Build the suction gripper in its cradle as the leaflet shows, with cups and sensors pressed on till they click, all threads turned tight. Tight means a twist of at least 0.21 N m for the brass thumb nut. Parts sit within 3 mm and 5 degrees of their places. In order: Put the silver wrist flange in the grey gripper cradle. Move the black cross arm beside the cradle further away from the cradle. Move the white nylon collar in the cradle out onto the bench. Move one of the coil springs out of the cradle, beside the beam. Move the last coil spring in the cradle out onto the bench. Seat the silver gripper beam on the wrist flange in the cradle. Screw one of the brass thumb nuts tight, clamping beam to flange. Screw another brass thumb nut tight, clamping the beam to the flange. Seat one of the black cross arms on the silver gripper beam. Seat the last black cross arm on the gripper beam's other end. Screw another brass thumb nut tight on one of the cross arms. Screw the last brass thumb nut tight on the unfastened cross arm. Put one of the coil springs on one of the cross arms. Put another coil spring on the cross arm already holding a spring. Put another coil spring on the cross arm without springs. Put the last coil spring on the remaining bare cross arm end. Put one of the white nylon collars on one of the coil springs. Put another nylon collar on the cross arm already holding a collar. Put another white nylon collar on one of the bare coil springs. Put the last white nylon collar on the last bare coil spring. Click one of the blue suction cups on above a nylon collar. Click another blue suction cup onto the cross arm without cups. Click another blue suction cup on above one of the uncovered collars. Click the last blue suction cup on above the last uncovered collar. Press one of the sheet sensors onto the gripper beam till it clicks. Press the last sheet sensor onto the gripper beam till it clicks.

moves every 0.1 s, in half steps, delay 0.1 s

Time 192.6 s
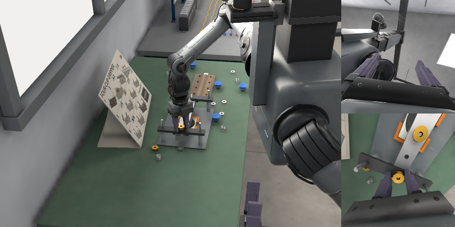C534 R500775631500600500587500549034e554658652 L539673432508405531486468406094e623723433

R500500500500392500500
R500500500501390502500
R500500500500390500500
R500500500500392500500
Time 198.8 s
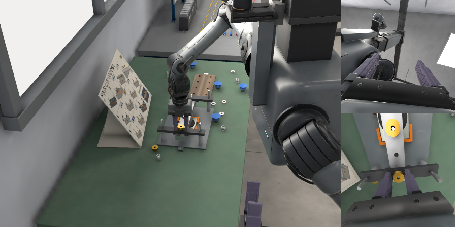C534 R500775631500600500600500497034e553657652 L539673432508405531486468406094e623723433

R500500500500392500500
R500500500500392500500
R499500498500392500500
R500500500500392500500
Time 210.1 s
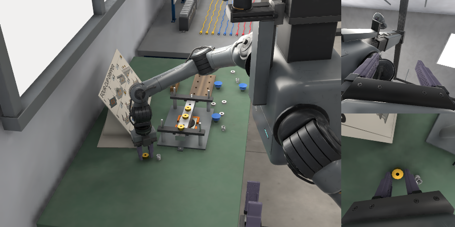C534 R463793609500600500595500532034e527697632 L539673432508405531486468406094e623722433

R496474511
R498484507
R500496500500500500500
hold
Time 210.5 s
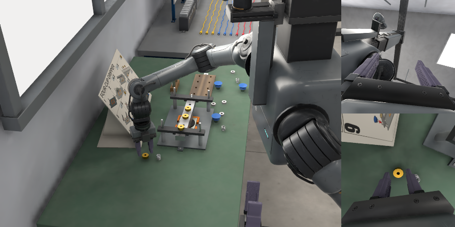C534 R463789611500600500595500532040e527695633 L539673432508405531486468406094e623722433

hold
hold
hold
R500514500
R500526500
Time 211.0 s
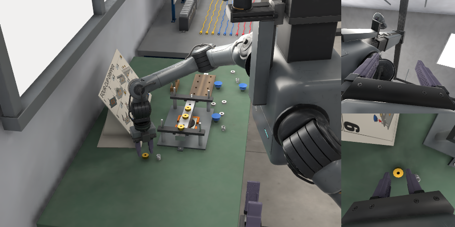C534 R462789610500600500595500532040e527695633 L539673432508405531486468406094e623722433

R503526500
R501520502
R500512500
hold
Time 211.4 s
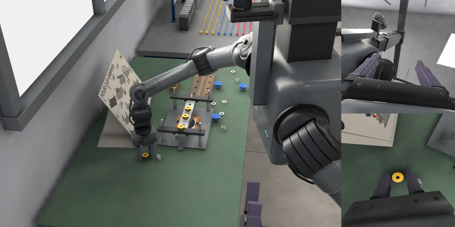C534 R463795611500600500595500532040e527697632 L539673432508405531486468406094e623722433

hold
R498500501500500500460
hold
hold
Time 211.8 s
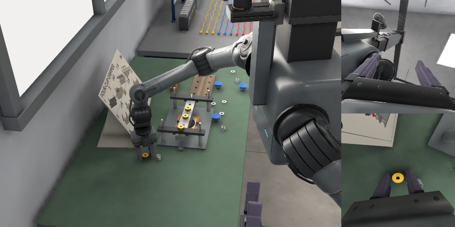C534 R463795611500600500595500532040e527697631 L539673432508405531486468406094e623722433

hold
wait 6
R500498500
hold
hold
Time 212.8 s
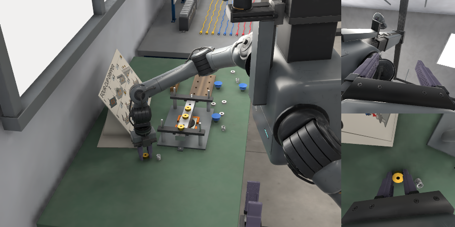C534 R463795610500600500595500532027e526697631 L539673432508405531486468406094e623722433

hold
R498472504500498500500
R499444514500494500500
R498434548500478500500
R500440580500460500500
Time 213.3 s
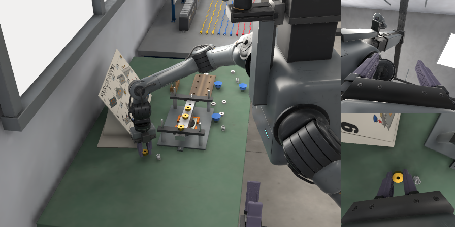C534 R462789612500600500594500534027e527694634 L539673431508405531486468406094e623722433

R504448600500448500500
R510460611500440500500
R517466613500436500500
R525470611500434500500
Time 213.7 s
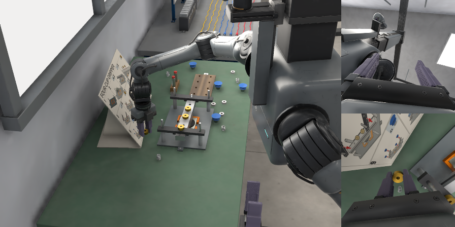C534 R463777633500600500574500567027e531684641 L539673432508405531486468406094e623722433

R535472610500432500500
R543472607500432500500
R554472601500432500500
R563474596500430500500
